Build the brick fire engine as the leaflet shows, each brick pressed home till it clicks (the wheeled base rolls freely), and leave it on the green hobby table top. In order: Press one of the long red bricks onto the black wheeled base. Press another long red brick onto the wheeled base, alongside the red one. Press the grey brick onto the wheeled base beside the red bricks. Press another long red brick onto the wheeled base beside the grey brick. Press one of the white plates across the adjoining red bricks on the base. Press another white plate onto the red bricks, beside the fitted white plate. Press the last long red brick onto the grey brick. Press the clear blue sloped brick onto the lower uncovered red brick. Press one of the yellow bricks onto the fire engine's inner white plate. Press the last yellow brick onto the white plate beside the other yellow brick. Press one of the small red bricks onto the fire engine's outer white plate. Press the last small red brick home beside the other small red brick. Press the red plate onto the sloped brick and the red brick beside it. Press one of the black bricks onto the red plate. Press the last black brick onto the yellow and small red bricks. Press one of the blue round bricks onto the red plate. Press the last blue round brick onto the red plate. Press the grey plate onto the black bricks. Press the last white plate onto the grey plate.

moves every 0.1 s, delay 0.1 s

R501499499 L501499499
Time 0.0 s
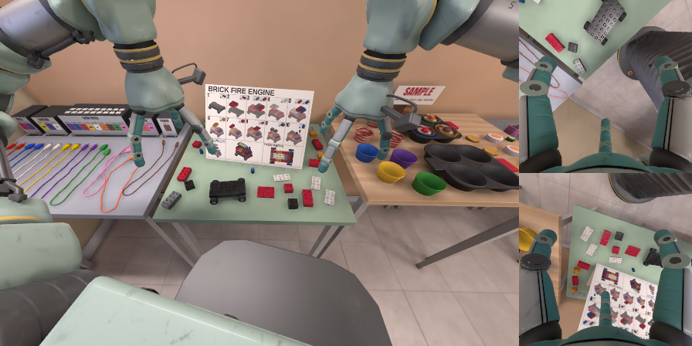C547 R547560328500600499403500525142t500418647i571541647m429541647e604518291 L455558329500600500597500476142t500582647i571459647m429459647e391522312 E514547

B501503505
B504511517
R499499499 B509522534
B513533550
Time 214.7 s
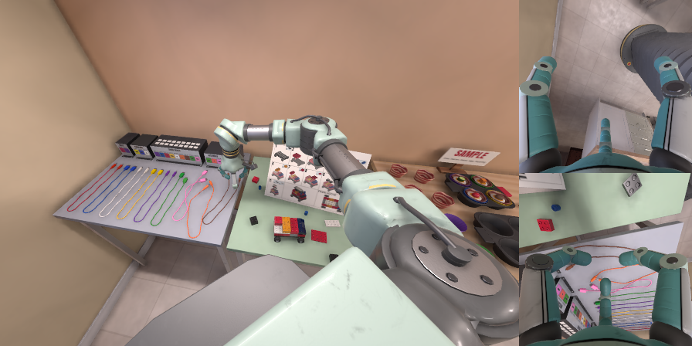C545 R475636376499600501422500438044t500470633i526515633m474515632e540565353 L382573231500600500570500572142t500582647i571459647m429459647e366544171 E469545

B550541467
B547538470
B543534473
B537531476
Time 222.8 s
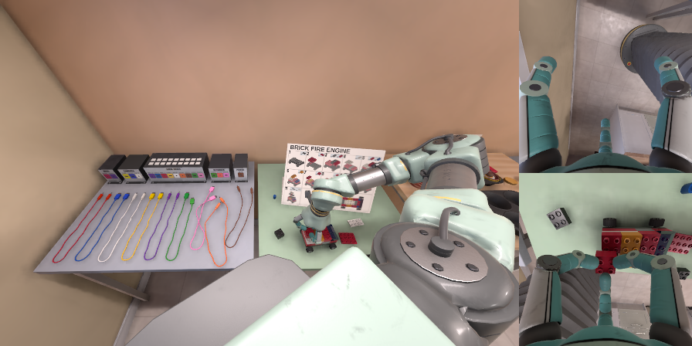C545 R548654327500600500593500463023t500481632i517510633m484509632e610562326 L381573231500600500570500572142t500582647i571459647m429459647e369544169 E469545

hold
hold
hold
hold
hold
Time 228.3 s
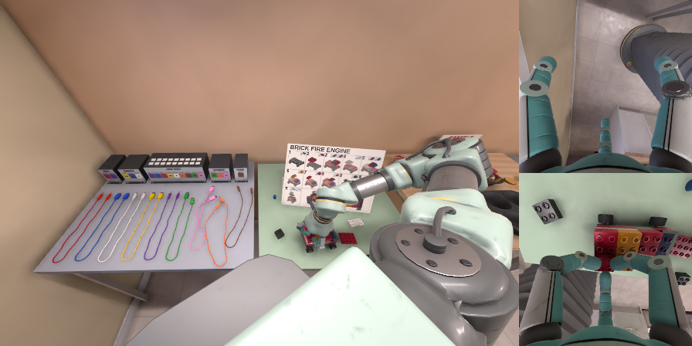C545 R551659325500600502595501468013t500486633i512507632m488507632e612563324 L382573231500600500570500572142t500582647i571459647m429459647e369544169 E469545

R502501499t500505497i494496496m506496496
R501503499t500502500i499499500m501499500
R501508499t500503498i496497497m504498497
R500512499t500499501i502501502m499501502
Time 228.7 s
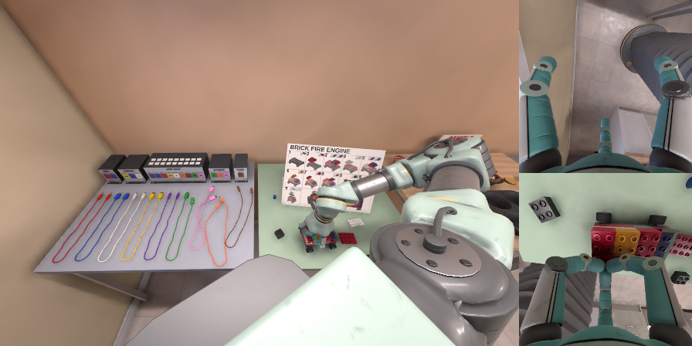C545 R552659325500600500595500468003t500490632i508505631m492504631e611563324 L382573231500600500570500572142t500582647i571459647m429459647e369544169 E469545

R501515499t500498502m498501502e492504508
R501518499m497502504e492506508
R503518500t500497504i503502504e492505508
R504520500t500498503i501501503m499501503e493508506
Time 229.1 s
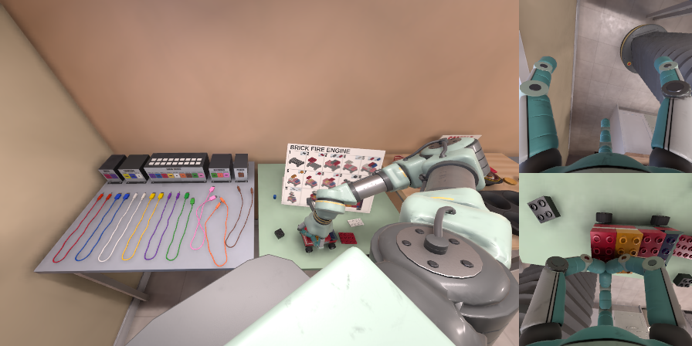C545 R551661326499600501595501468002t500491629i508504629m493504629e610564327 L382573231500600500570500572142t500582647i571459647m429459647e369544170 E469545

Rt500500502i498499501m502499501
Rt500503500i495497498m505497499
R502500502500500500500t500505500i492495497m507496498
hold
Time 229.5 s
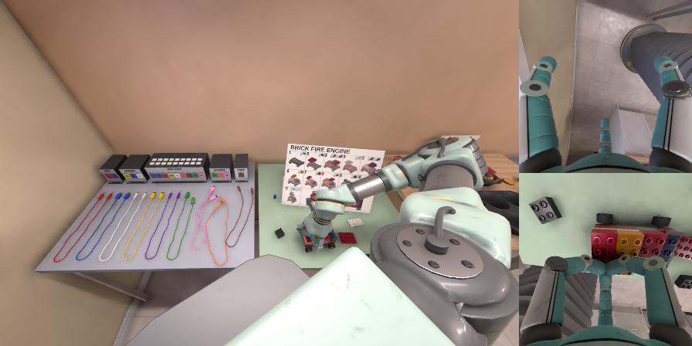C545 R551662326499600501595501468000t500492627i507504627m494504626e611564327 L382573232500600500570500572142t500582647i571459647m429459647e369544171 E469545

hold
Rm508496496
Rt500505497i492495495
R501501499
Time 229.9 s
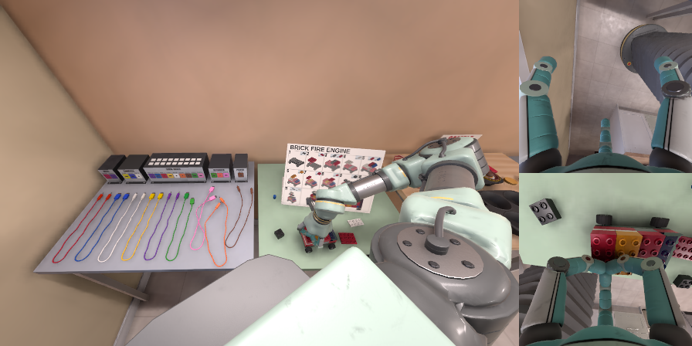C545 R551661325499600502595501468000t500493630i506504629m494503629e610564326 L381573231500600500570500572142t500582647i571459647m429459647e369544169 E469545

R501500499t500505497
Rm508496495 L501499500
Rt500503499i494497497m506497497
Rt500501500i497498499m503499499
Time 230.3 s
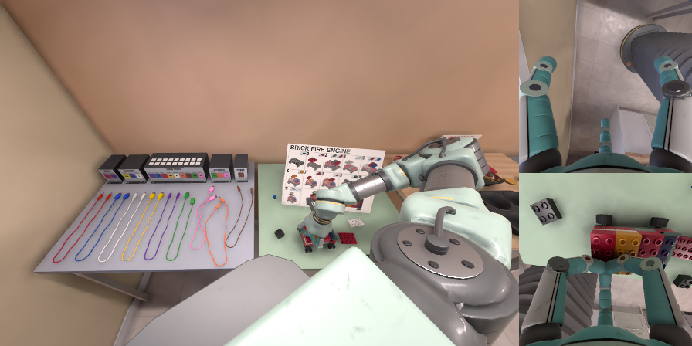C545 R551661325499600502595501468000t500493630i506503630m494503629e610564326 L381573231500600500570500572142t500582647i571459647m429459647e369544169 E469545

R501501499t500500501i499499500m501500500
R501501499t500499501i500500501m500500501
R501499499
R501494499t500498501i502501501m499501501
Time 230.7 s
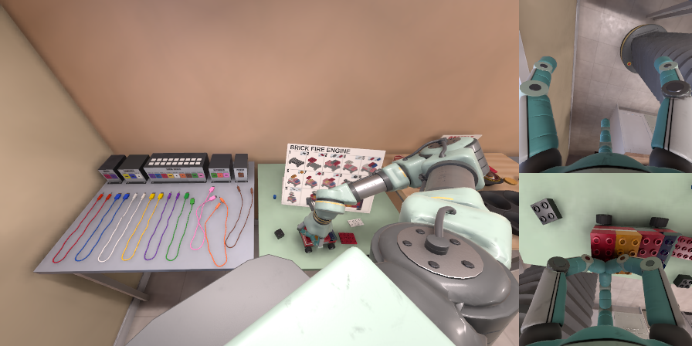C545 R551661325499600502595502468000t500492631i506503630m493503630e610564326 L381573231500600500570500572142t500582647i571459647m429459647e369544169 E469545

R502488499t500496502i504503502m496503502
R506484500500496500500t500487501i512507501m488508502
R512484501500491500500t500479502i519511501m481511501
R523488503500481500500t500482501i517510501m483510501
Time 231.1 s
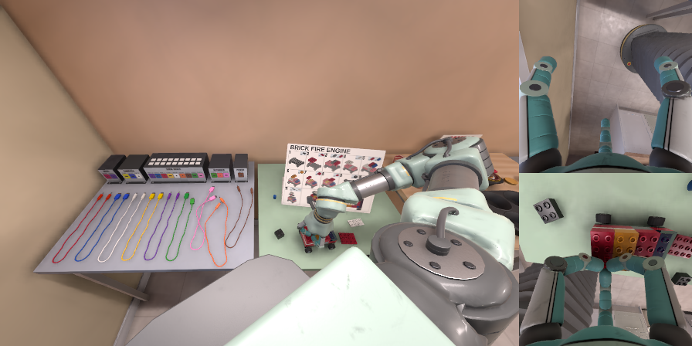C545 R552657325499600501595501470017t500482633i514508632m486508632e613561323 L381573231500600500570500572142t500582647i571459647m429459647e369544169 E469545

R534492505500472500500
R546496508500462500500t500496500
R553498509499456499500
R557501510500452499500
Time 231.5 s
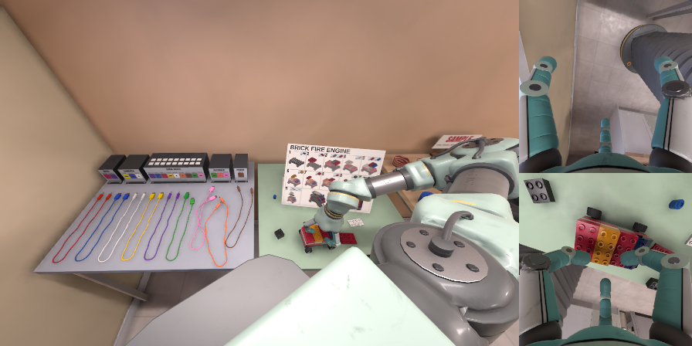C545 R563655327499600501600501502048t500468634i528516633m472516633e622556312 L381573231500600500570500572142t500582647i571459647m429459647e369544169 E469545

R558505509500451499500
R558512509500451499500e514489474
R556519509500452499500e509493484
R550527508500457499500e503499495
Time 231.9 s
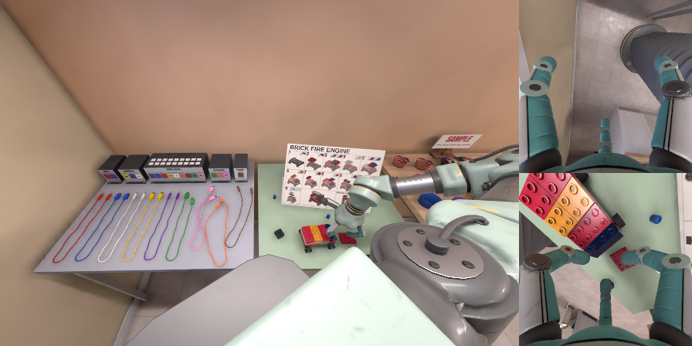C545 R582657331499600499583501555049t500467634i528516633m472516633e627552302 L381573231500600500570500572142t500582647i571459647m429459647e369544169 E469545

R542532506500463499500e497503505
R529532504500474499500
R518529502500484500500
R508520501
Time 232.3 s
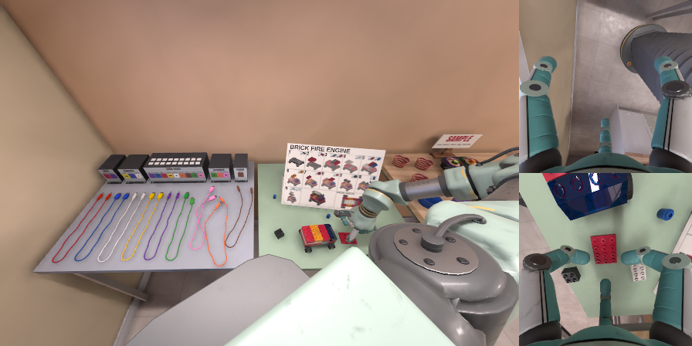C545 R595668333500600499555501583049t500467634i528516633m472516633e626553305 L381572231500600500570500572142t500582647i571459647m429459647e368544169 E469545

R503513500501497500500
R501506499
hold
R500500499
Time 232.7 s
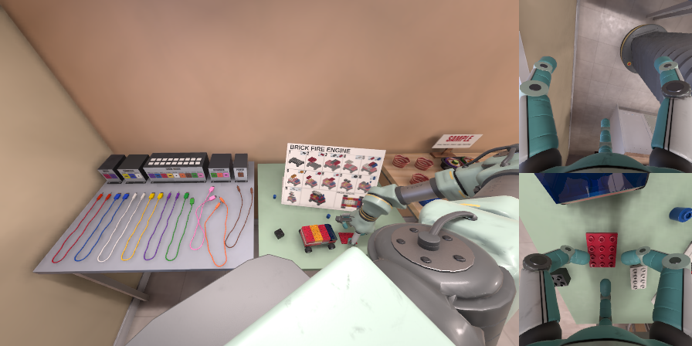C545 R597672333500600500551500586049t500467634i528516633m472516633e624554307 L381572231500600500570500572142t500582647i571459647m429459647e369544169 E469545

hold
hold
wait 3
R499498499
hold
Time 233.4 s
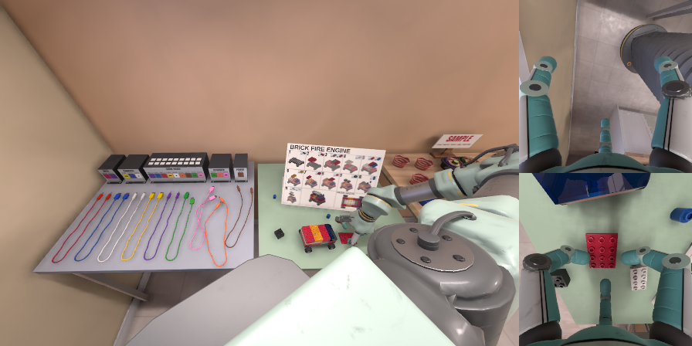C545 R597673333500600500551500586049t500467634i528516633m472516633e624555307 L381572231500600500570500572142t500582647i571459647m429459647e369544169 E469545

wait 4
R501499499
hold
hold
hold
R500501498
R499504496
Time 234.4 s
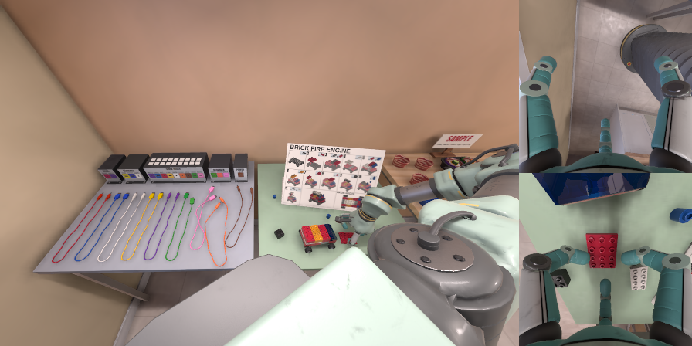C545 R597672333500600500551500586049t500467634i528516633m472516633e624555307 L381572231500600500570500572142t500582647i571459647m429459647e369544169 E469545

R499510495
R499513495
R500513497
R499509498t500504499i496498500m504498500
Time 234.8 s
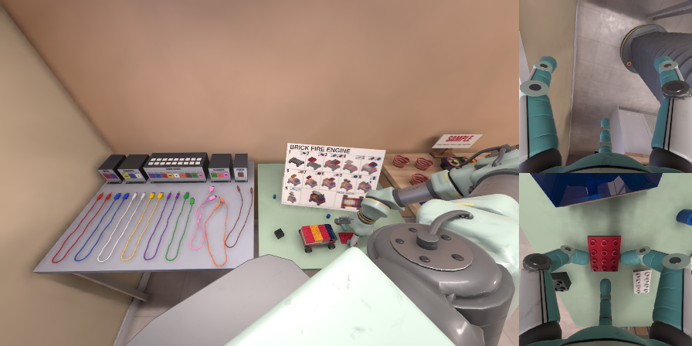C545 R596676332501600500551500586049t500467634i528516633m472516633e623557310 L381572231500600500570500572142t500582647i571459647m429459647e369544169 E469545

R500505499t500512499i490494500m510494500
Rt500502499i498499499m503498499
Rt500500498i498499498m502499498
hold
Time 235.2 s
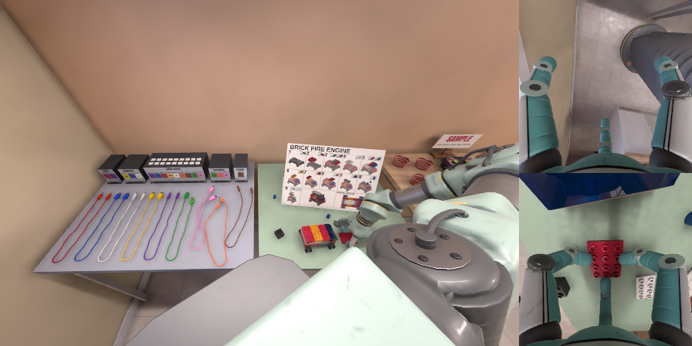C545 R596678332500600500551500586042t500471633i525515634m475515633e622557311 L381572231500600500570500572142t500582647i571459647m429459647e369544169 E469545

hold
R500498499i498499499
R500493499
R499486499500502501500
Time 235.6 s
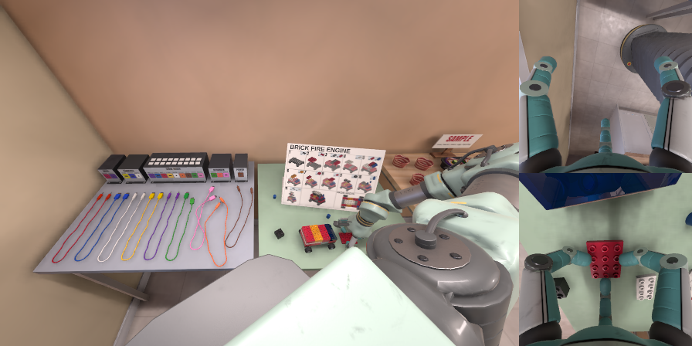C545 R596678332500600500551500586043t500470632i525515632m475515632e622557311 L381572231500600500570500572142t500582647i571459647m429459647e369544169 E469545

R495473499500508501500
R489461500500516500500
R479452500500528500500
R470451500500538500500
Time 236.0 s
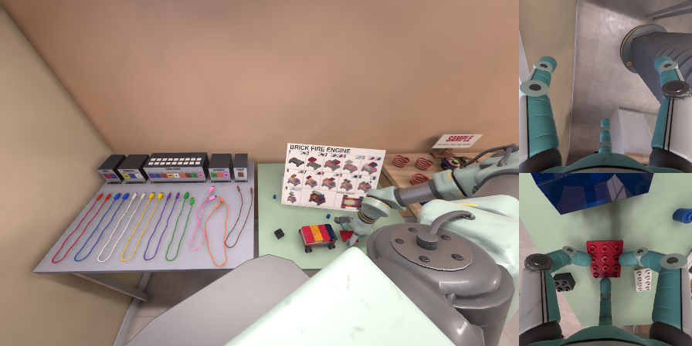C545 R594669332500600500560500580043t500470632i525515632m475515632e626552304 L381572231500600500570500572142t500582647i571459647m429459647e369544169 E469545

R463459500500548500500m501499499
R460469501500553500500
R458482501499556500500
R458492501499556500500
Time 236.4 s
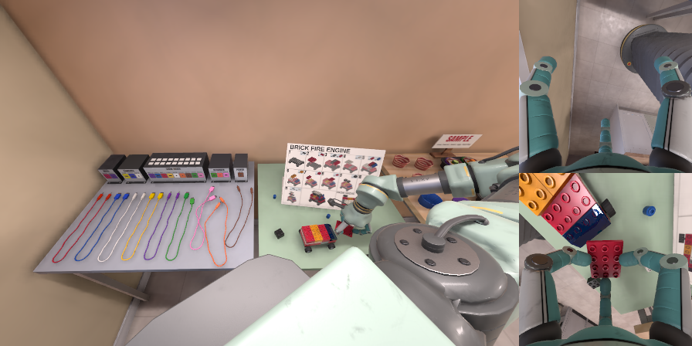C545 R582656333500600500593500537043t500470632i525515632m475515632e626552304 L381572231500600500570500572142t500582647i571459647m429459647e369544169 E469545

R460498501500552500500i499498499
R465501500500546500500
R474502500500535501500m501499500
R483504499500524501500
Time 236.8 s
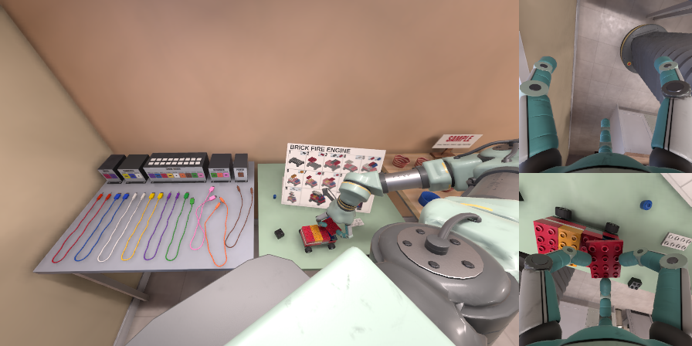C545 R569655333500600499598500479043t500470632i526514632m475514632e621556312 L381572231500600500570500572142t500582647i571459647m429459647e369544169 E469545

R491504499500513501500
hold
R500501499
hold
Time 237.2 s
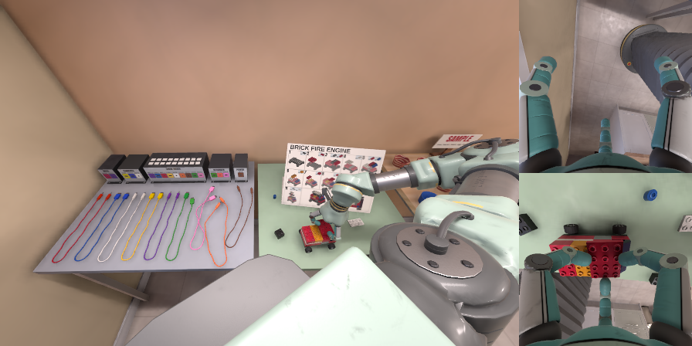C545 R565657333499600499593500463043t500470632i526514632m475514632e620557314 L381572231500600500570500572142t500582647i571459647m429459647e369544169 E469545

R501500499
hold
hold
R500499499i498500499
hold
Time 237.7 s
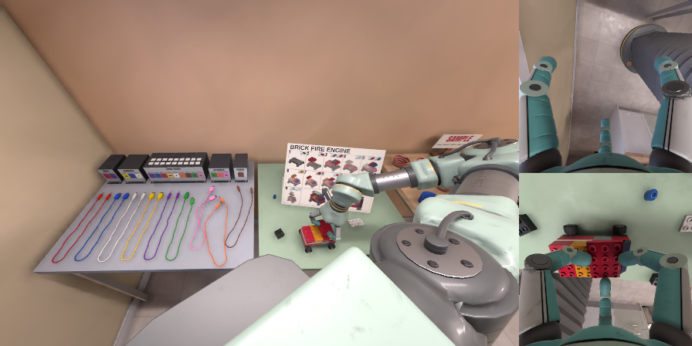C545 R566657333499600499593501464043t500470632i525514632m475514632e620557314 L381572231500600500570500572142t500582647i571459647m429459647e369544169 E469545

Rm502499499
hold
hold
R503498494500501498500
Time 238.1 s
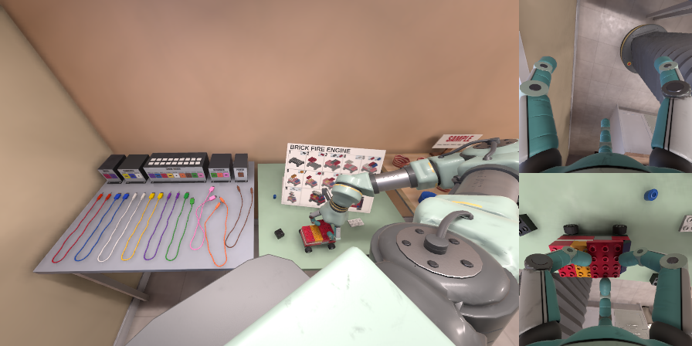C545 R565657333499600499593500464043t500470632i525514632m475514632e620557314 L381572231500600500570500572142t500582647i571459647m429459647e369544169 E469545

R506498489500502497500
R506498489
hold
hold
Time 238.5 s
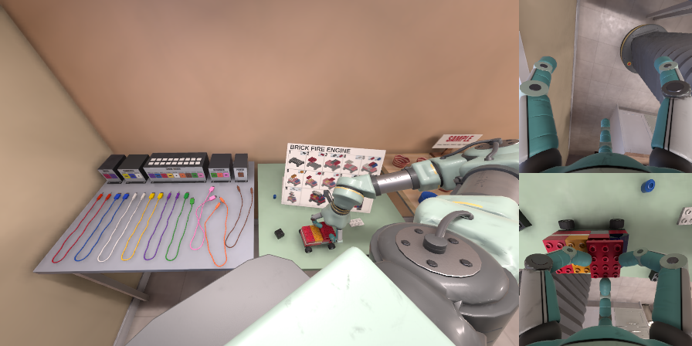C545 R567657330502600499592498462043t500470632i525514632m475514632e621557314 L381572231500600500570500572142t500582647i571459647m429459647e369544169 E469545

hold
Ri499499500
hold
hold
R500500499501500500500t500503500i497498499m503498499
